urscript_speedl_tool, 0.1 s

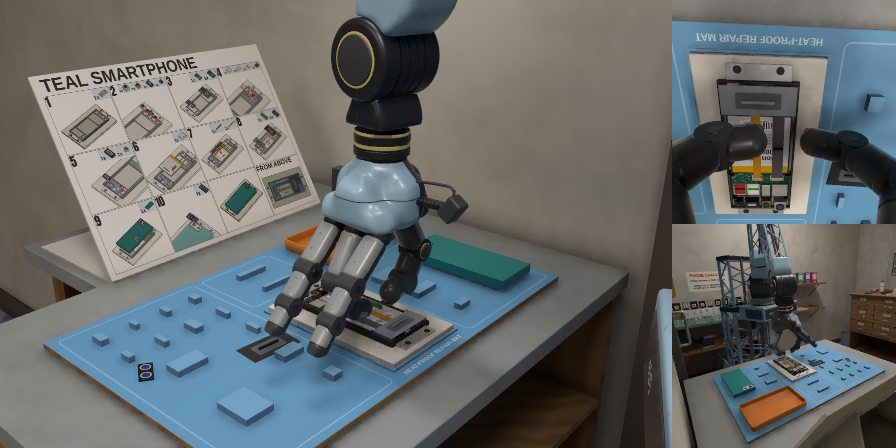R 44 393 744, -2 100 -3, -67 -3 -74, 24, tips 0 -25 157, 30 125 157, 0 22 160, -30 125 157. Camera 1308, 0 37 93, 100 0 0

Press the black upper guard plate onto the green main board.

speedl(in_tool([-0.132, 0.158, 0.045, 0.00, 0.00, 0.00]), a=5)
rq_move(216)
set_thumb([0.000, 0.000, 0.000])
set_index([0.000, 0.000, 0.000])
set_middle([0.000, 0.000, 0.000])
set_ring([0.000, 0.000, 0.000])
